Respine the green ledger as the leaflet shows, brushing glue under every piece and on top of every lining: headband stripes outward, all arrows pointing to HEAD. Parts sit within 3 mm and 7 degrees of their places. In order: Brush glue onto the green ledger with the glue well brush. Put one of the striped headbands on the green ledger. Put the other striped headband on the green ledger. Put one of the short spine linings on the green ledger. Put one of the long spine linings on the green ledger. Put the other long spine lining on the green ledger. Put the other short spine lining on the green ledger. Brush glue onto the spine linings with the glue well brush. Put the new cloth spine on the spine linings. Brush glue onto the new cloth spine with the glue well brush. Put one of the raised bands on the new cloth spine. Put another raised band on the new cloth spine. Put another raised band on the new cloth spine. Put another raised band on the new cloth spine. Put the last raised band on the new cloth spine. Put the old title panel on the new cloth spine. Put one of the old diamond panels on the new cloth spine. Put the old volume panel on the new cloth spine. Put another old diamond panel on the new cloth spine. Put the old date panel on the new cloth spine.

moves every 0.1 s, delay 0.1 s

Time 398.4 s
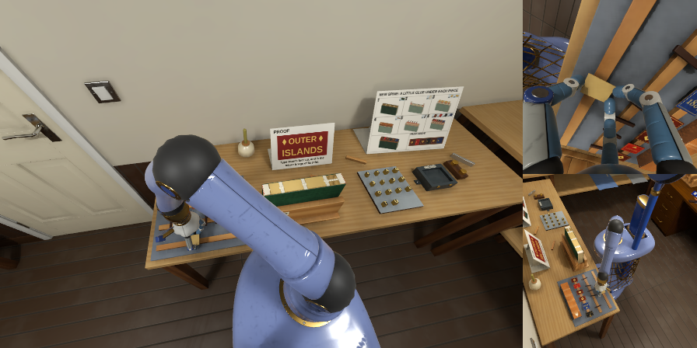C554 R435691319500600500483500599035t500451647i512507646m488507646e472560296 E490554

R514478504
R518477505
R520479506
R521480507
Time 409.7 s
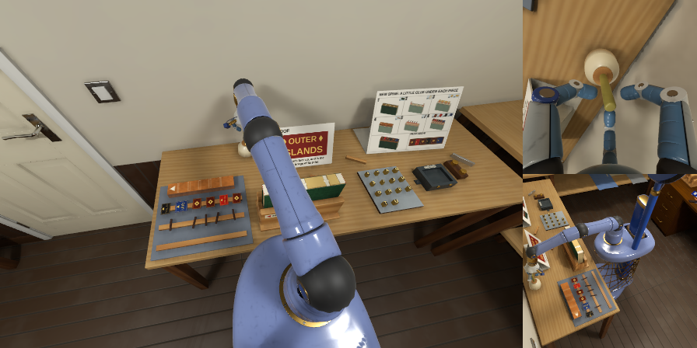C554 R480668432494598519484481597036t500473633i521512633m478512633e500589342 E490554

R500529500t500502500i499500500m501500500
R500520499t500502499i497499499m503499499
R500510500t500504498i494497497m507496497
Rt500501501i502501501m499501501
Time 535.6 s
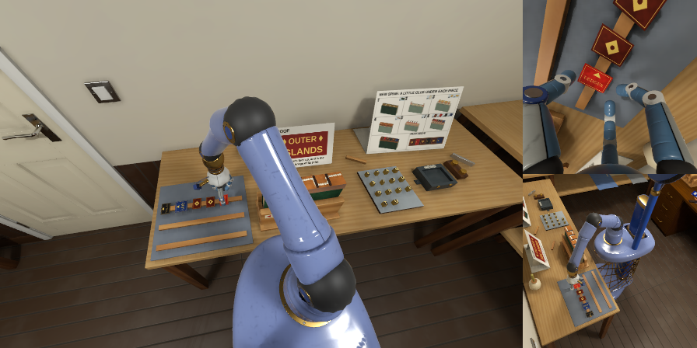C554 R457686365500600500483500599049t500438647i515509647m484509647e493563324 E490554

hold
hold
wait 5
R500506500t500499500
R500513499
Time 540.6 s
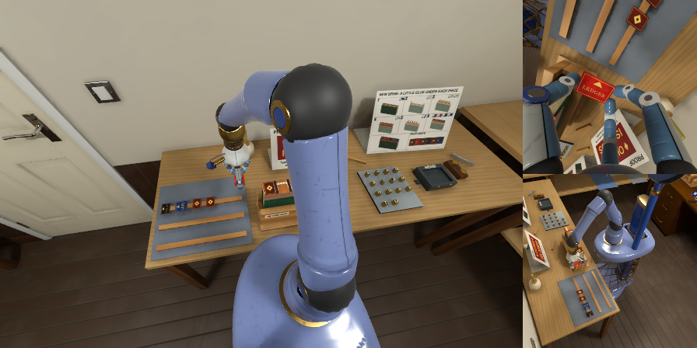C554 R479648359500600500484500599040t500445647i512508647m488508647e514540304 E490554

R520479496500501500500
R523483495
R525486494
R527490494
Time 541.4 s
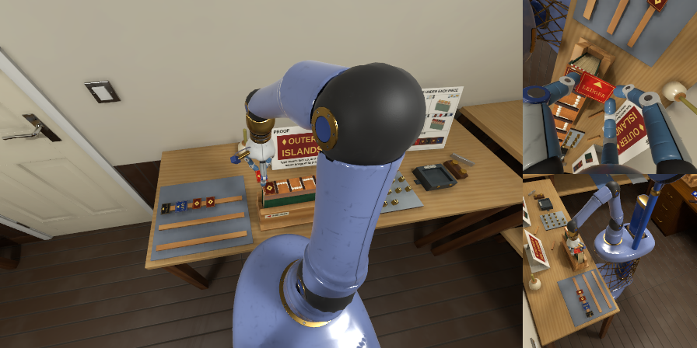C554 R500637355499600500485500599040t500445647i512508647m488508647e523533290 E490554

R529500493
R528500494500501500500
R527501494
R521507495
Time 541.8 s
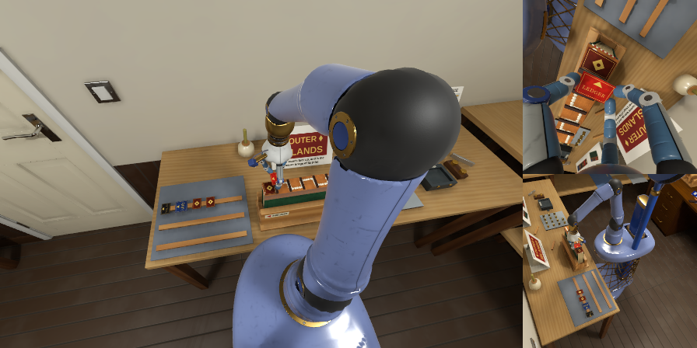C554 R512637352499600501486499599040t500445647i512508647m488508647e527532285 E490554

R513512497499500499500
R506510499
hold
hold
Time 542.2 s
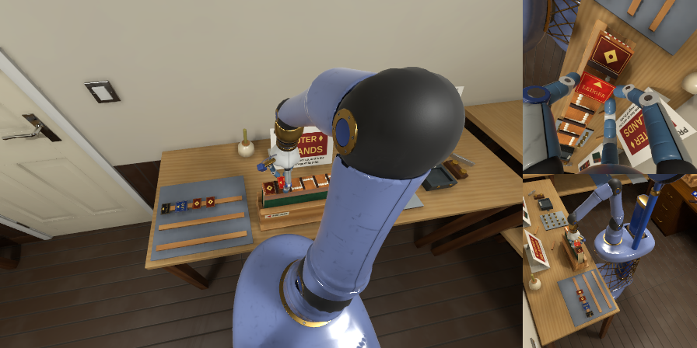C554 R517641351500600500486500599040t500445647i512508647m488508647e528532285 E490554

hold
R499503500
R499506499
R499508498
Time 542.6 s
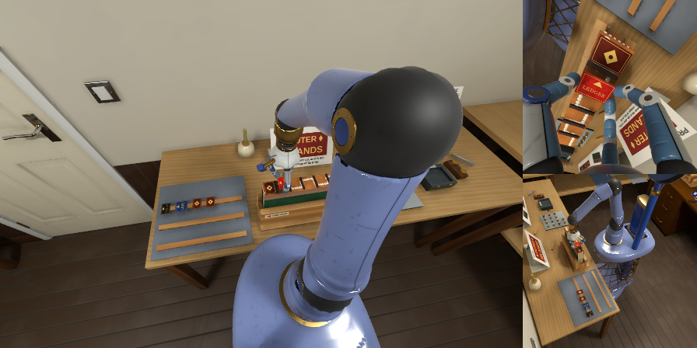C554 R516642351500600500486500599040t500445647i512508647m488508647e528532286 E490554

R499507499
R500504499
hold
hold
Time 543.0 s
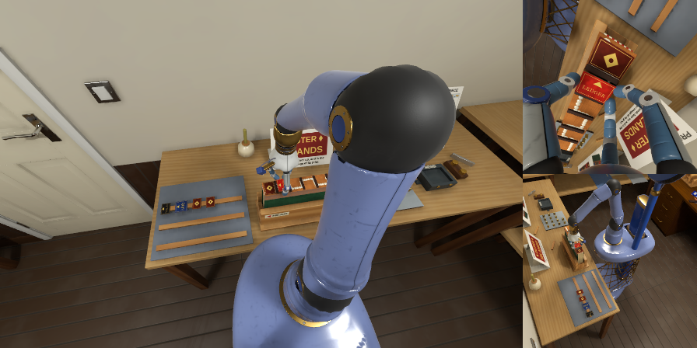C554 R516644350500600500486500599040t500445647i512508647m488508647e527532287 E490554

Ri500498500m500498500
Rt500496500i501501500m499501500
hold
Rt500496500
Rt500496500i501500500m499501500
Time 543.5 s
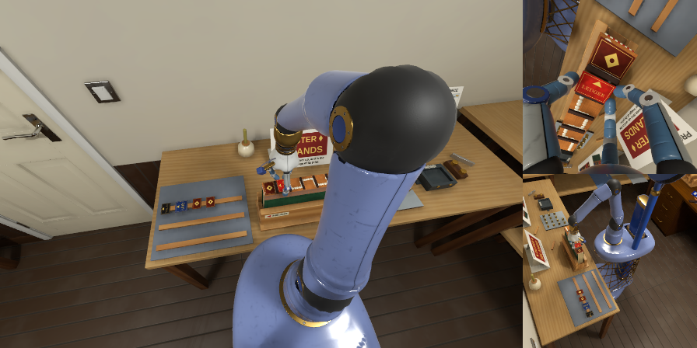C554 R516644350500600500486500599043t500442647i512508647m488508647e527532287 E490554

Ri501501500
Rt500497500m499501500
Rt500498500i502501500m498501500
Rt500498500
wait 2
R499491501t500501500
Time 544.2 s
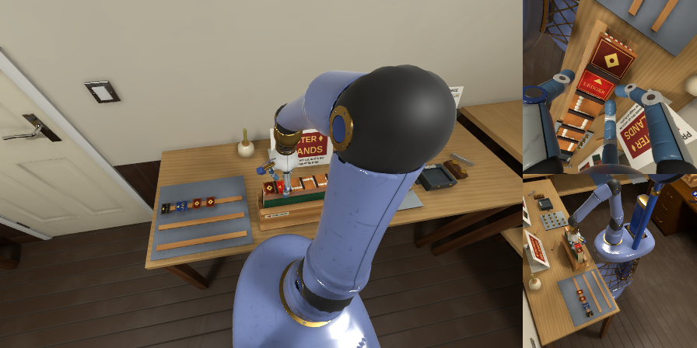C554 R516644350500600500486500599050t500436647i515509647m486509647e527532287 E490554

R495482501
R479483503i501500500m499500500
R462491506t500501500
R450498509t500501500i501500500m499500500
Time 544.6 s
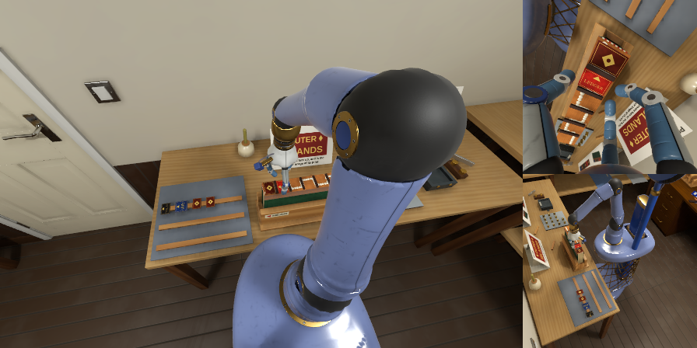C554 R513639351500600500486500599050t500437647i515509647m485509647e527532285 E490554

R447503509500499500500m499500500
R447509508i501500500
R448515508
R451524508
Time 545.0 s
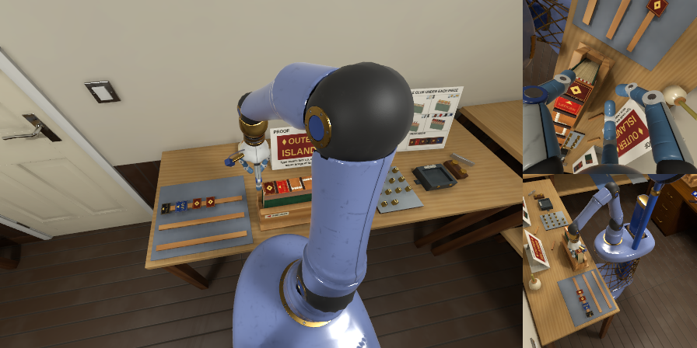C554 R492640354501600499485501599050t500438647i516509647m484509647e521534293 E490554

R455531507501499501500
R459536507
R461539506
R463541506
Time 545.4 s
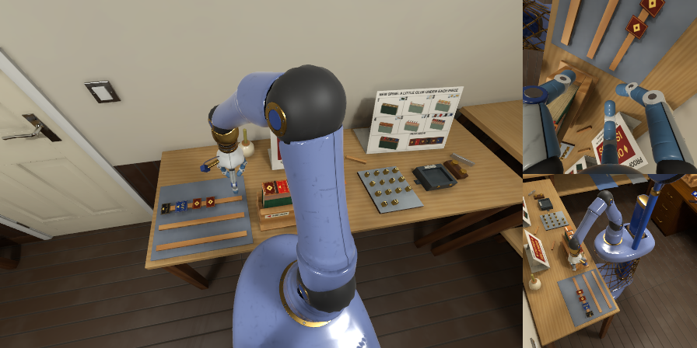C554 R472652357501600499484501599051t500438647i516509647m484509647e511541305 E490554

R463541506
R463541506
R463541506501499501500
R465539506
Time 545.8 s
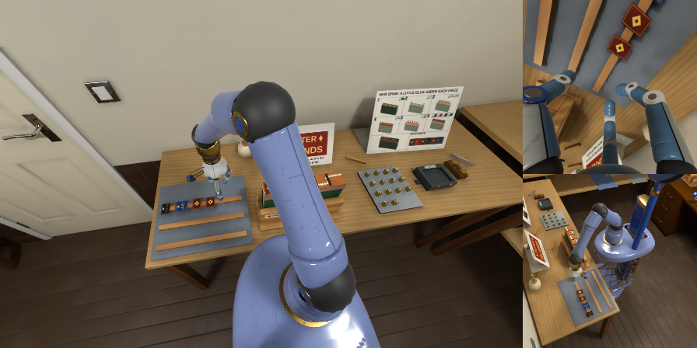C554 R457668360501600499484501599051t500438647i516509647m484509647e498553315 E490554

R469536505
R479530504
R491523502
R498513501
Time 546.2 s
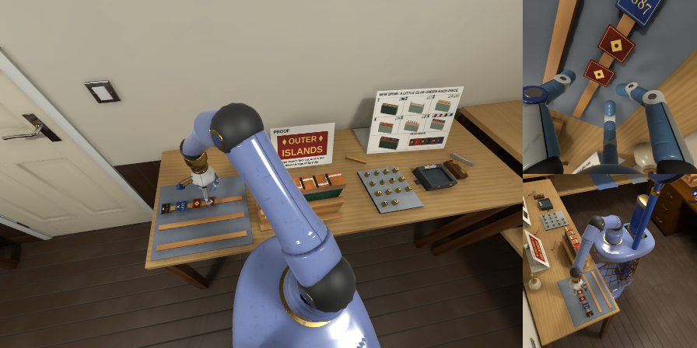C554 R444683362501600499483501599051t500438647i516509647m484509647e487566321 E490554

hold
hold
R501499501
hold
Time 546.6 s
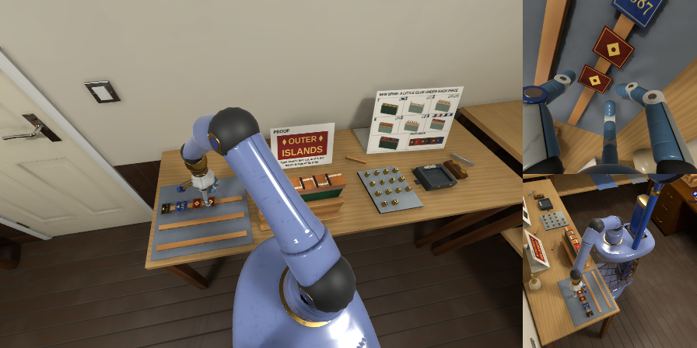C554 R443686362500600500483500599051t500438647i516509647m484509647e486568322 E490554

hold
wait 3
Ri495498500m504497500
hold
Rm504498500
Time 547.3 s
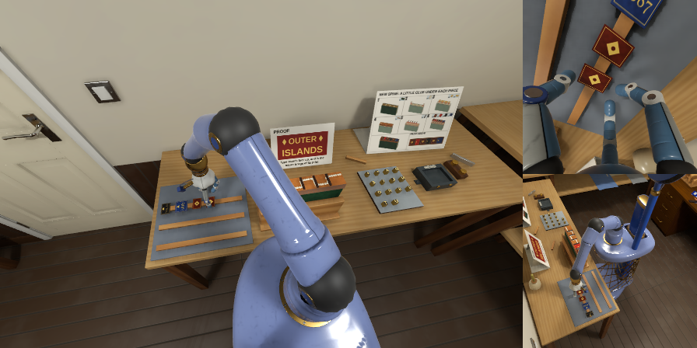C554 R443686362500600500483500599048t500438647i514508647m485508647e486568322 E490554

hold
hold
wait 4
R501506500t500499500
R501513500
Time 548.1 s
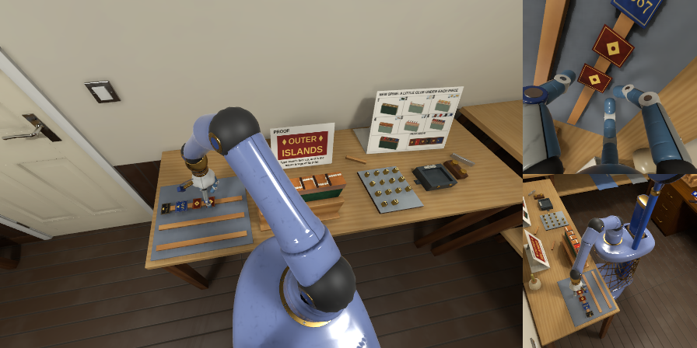C554 R443686362500600500483500599044t500438647i512507647m488507647e486568322 E490554

R500515500
R500513499
R500508499
hold
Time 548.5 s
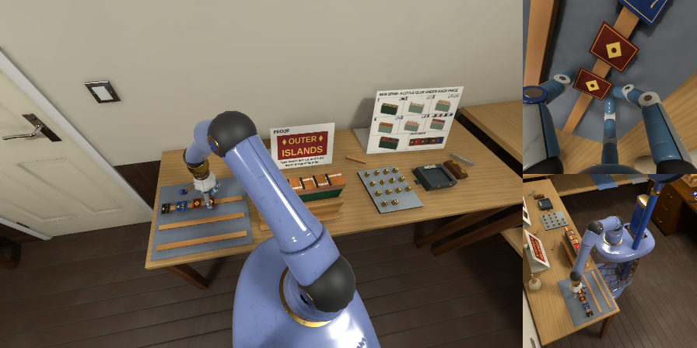C554 R443692362500600500483500599044t500437647i512507647m488507647e485571324 E490554

hold
hold
Rt500505501
hold
hold
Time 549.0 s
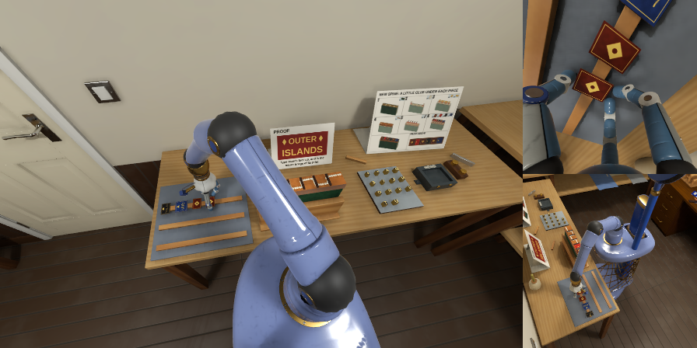C554 R443693362500600500483500599043t500439647i512507647m488507647e485571324 E490554

Rt500502500
hold
Rt500502500
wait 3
Rt500500499m500499499
R500498500m499499500
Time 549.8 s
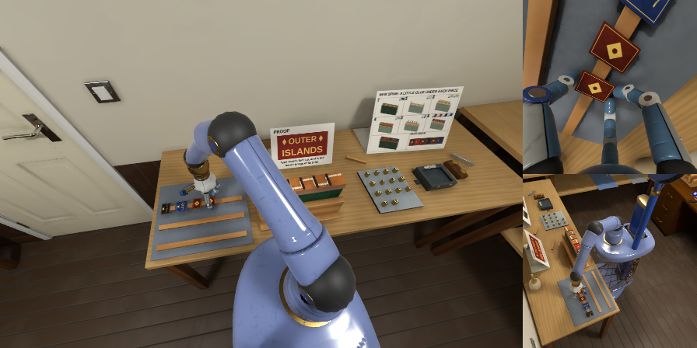C554 R443693362500600500483500599041t500443647i512507647m488507647e485571324 E490554

R500493500
R501486500t500503500m499499500
R506480500t500505500
R511477499t500505500m500499500
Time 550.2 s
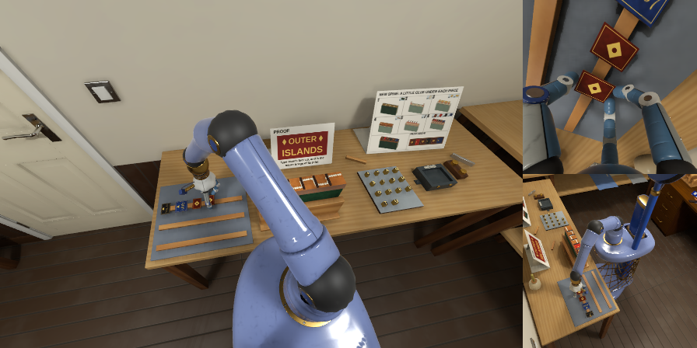C554 R444690362500600500483500599041t500442647i512507647m488507647e485570323 E490554

R515477499t500505500i501499499m501499499
R517477498t500505500i501498499m502498499
R518477498
R518477498
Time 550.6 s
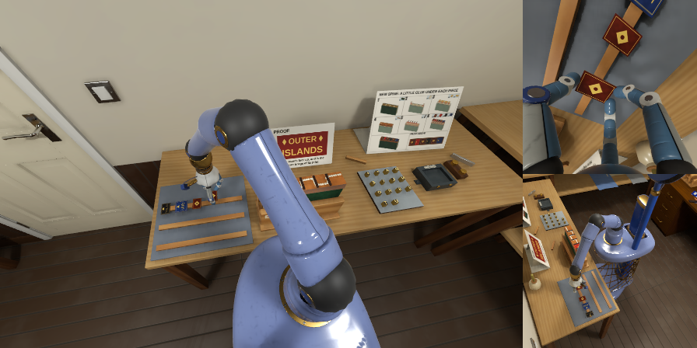C554 R449680362499600501483499599040t500445647i512508646m488508647e491561320 E490554

R518478498i500497500
R518478498
R518478498
R518478498
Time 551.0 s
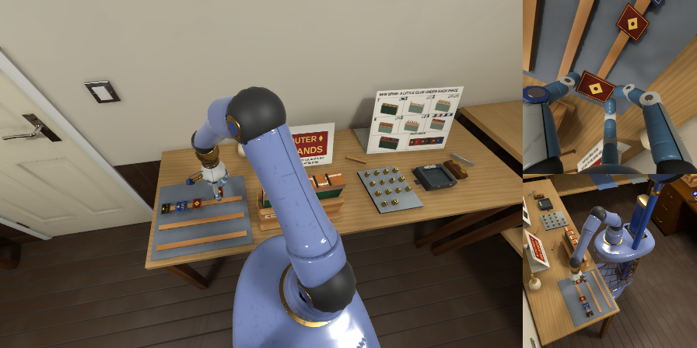C554 R457671361499600501483499599040t500445647i513508647m489508647e498554316 E490554

R517478498499501499500
R517477498
R518477498
R518478499
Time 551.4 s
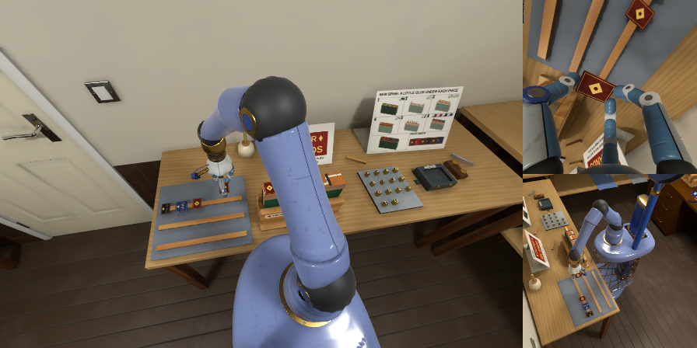C554 R464662360500600500484500599040t500445647i512507647m489508647e504547312 E490554

R517478499
R517478498
R518477498
R518478498
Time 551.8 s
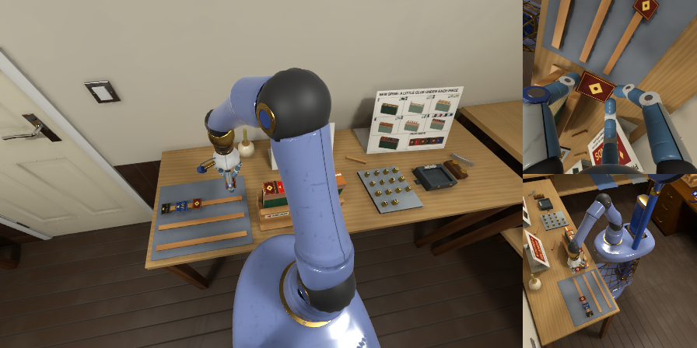C554 R471653359500600500484500599040t500445647i512507647m489508647e510542306 E490554

R519479498
R520480498
R522482498
R524485498
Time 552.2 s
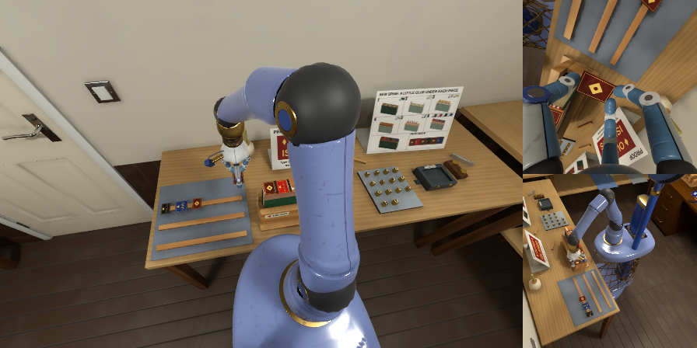C554 R479644358500600500484500599040t500445647i512507647m489508647e515538300 E490554

R525488498
R526491497500501500500
R527494497
R528495497
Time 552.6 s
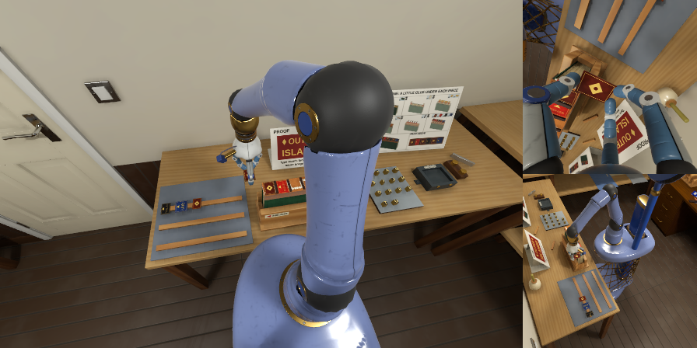C554 R490638357500600500484500599040t500445647i512507647m489508647e520535294 E490554

R529497497
R529499497
R528500497
R528500497
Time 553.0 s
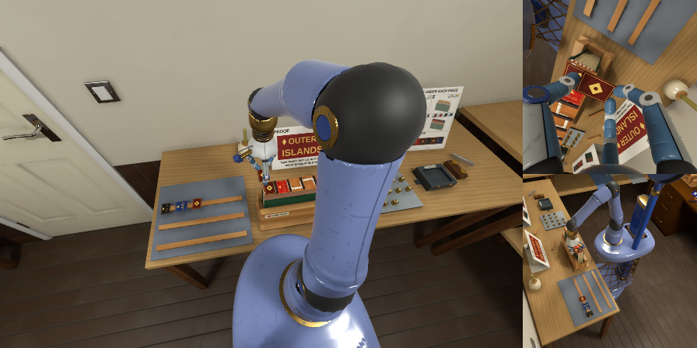C554 R501637356499600500485500599040t500445647i512507647m489508647e524533290 E490554

R528499497
R528499497
R528500497
R528500497
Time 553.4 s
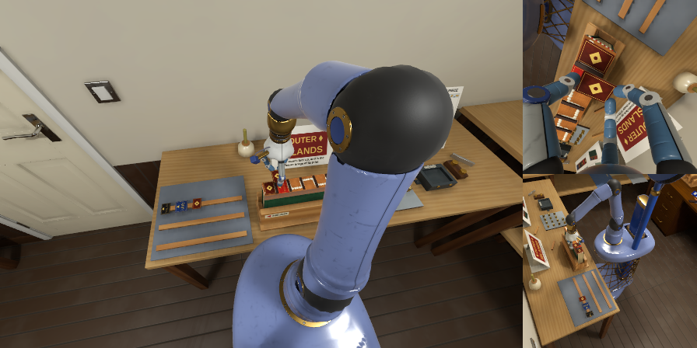C554 R513637354500600500485500599040t500445647i512507647m489508647e527532287 E490554

R529500497500501500500
R527502497
R520507498
R512512499
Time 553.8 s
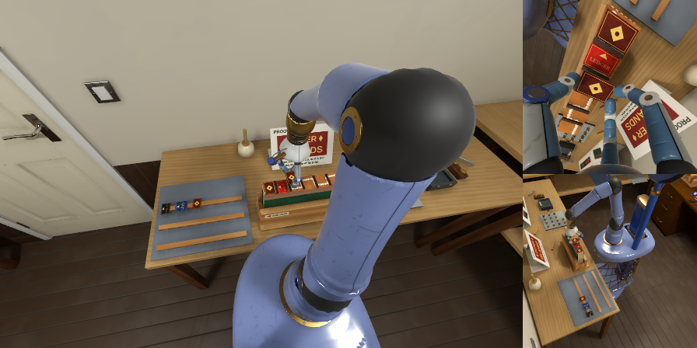C554 R525638353499600500486500599040t500445647i512507647m489508647e529531285 E490554

R505510500
hold
hold
hold
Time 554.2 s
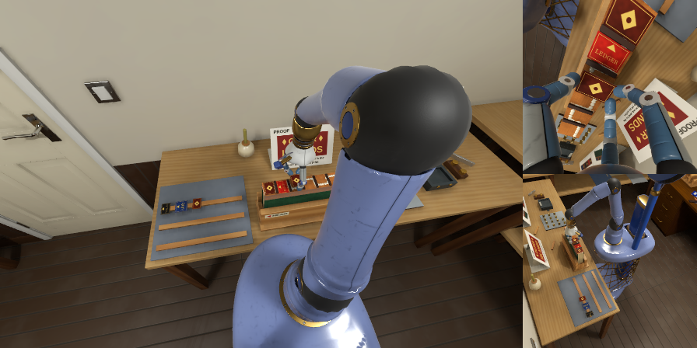C554 R528641353500600500486500599040t500445647i512507647m489508647e530532286 E490554

R500503499
R500506498500501500500
R500507498
R499506499
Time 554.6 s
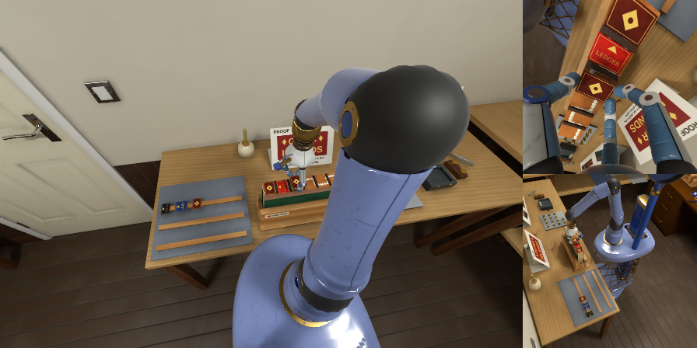C554 R528643352500600500486500599040t500445647i512507647m489508647e530532287 E490554

R500504499
hold
hold
hold
Rt500496500i501501500m499501500
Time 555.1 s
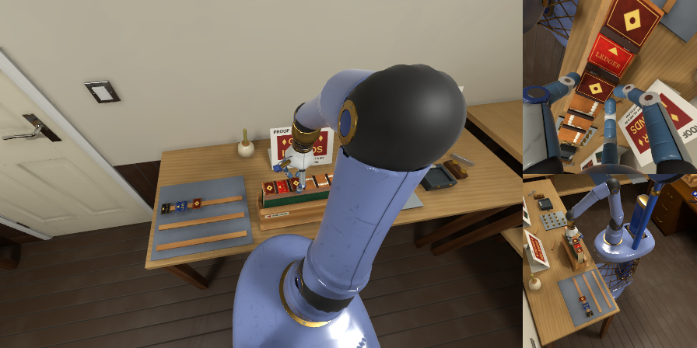C554 R528644352500600500487500599040t500445647i512507647m489508647e530532288 E490554

hold
Rt500496500
Rt500496500i501501500m499500500
Ri501500500m498500500
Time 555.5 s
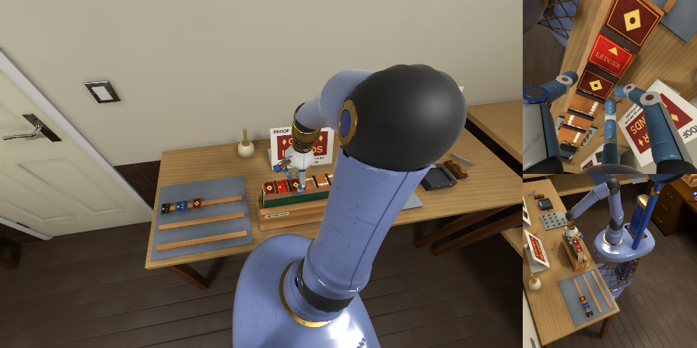C554 R528644352500600500487500599045t500440647i513508647m488508647e530532288 E490554

Ri501500500
Rt500498500i501500500
Ri501501500m499500500
Rm499501500
Ri501501500
Ri501500500m499501500
Ri501500500m498501500
R499498500t500502500i501500500
R499490500
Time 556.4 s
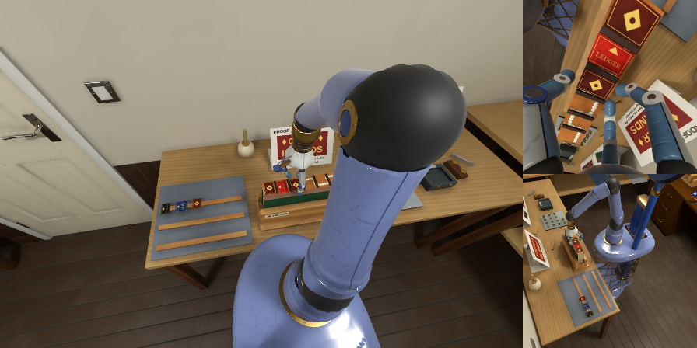C554 R528644352500600500487500599050t500437647i516509647m484509646e530532288 E490554

R495482500t500501500
R479484501
R460491501
R448497501
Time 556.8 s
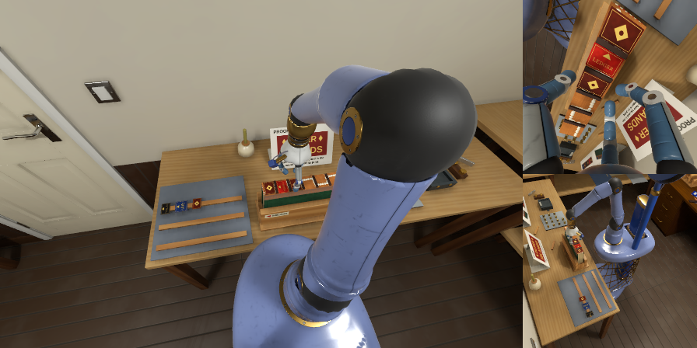C554 R522638352500600500487500599050t500438647i516509647m484510647e529531285 E490554

R444500501
R444502501
R444503501500499500500
R444506500
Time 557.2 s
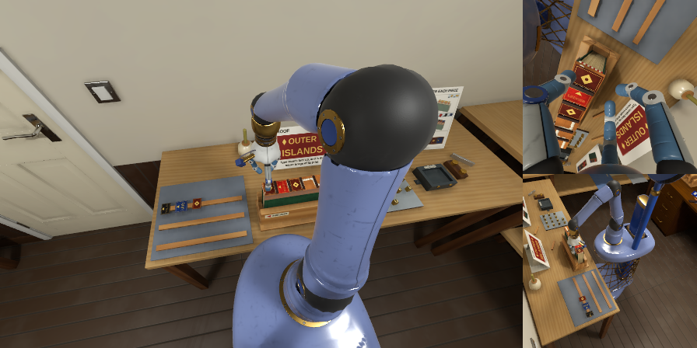C554 R499639353500600500487500599050t500438647i516509647m484510647e525532288 E490554

R444509500
R446515501
R448519501
R449523501
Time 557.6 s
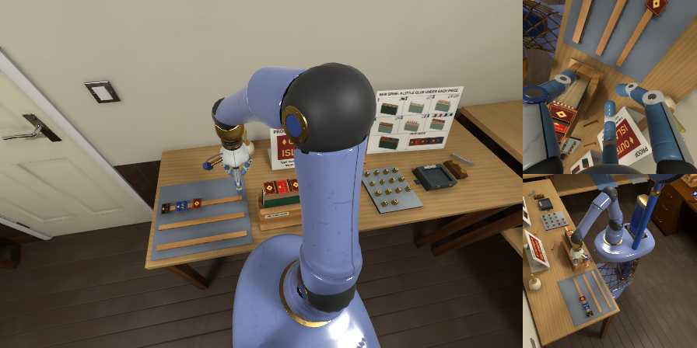C554 R476643353501600500486500599050t500438647i516509647m484510647e516536296 E490554

R449525501
R450526501501499501500
R450526500
R450526500
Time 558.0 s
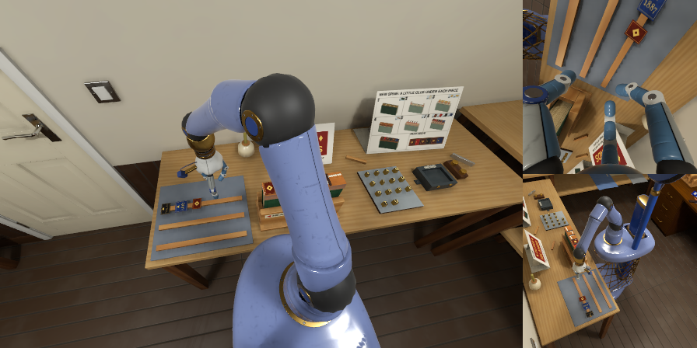C554 R455653353501600500485500599051t500438647i516509647m484510647e504544306 E490554

R450526501
R450526502
R450526502500499501500e468533514
R450526501e469536512
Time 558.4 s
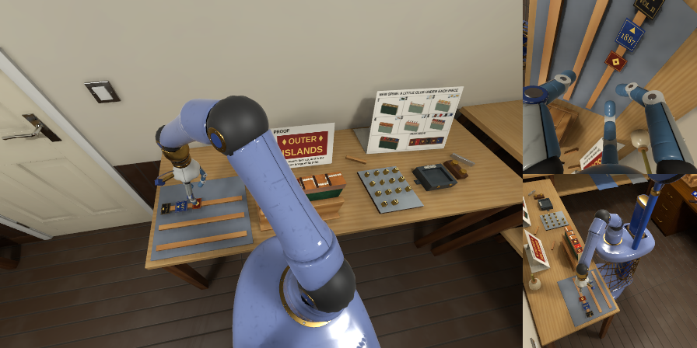C554 R434664354501600500485501599051t500438647i516509647m484510647e490555312 E490554

R450526501
R450526501
R451526502
R453526502
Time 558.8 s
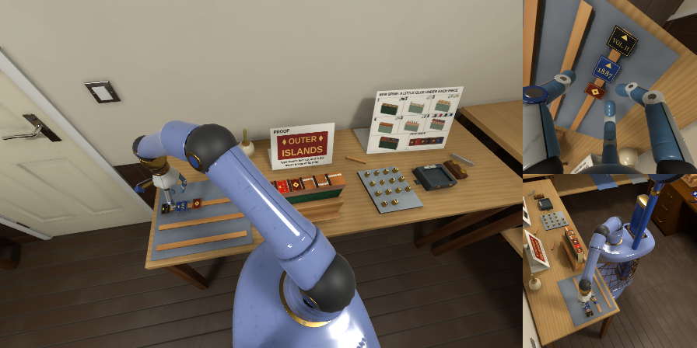C554 R410676354501600499485501599051t500438647i516509647m484510647e472578316 E490554

R457525502
R471523502
R486520502501499501500
R496512502
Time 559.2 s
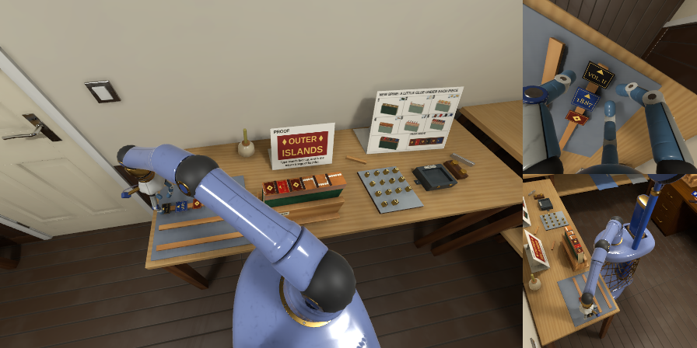C554 R398684354501600499484501599051t500438647i516509647m484510647e464594316 E490554

hold
hold
hold
Ri496498500m505497500
